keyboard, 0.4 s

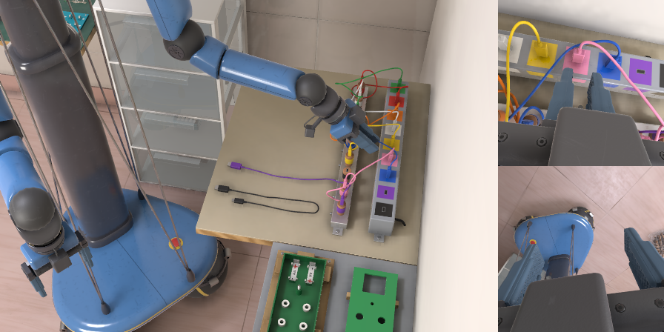R -406 1166 674, 0 100 0, -79 0 -62, 94. L 261 1267 1085, 70 70 -15, -22 0 -98, 20. Base. Camera 1387, -3 78 63, 100 3 0

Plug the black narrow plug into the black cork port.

L> a76 r37 s19 i4 j21
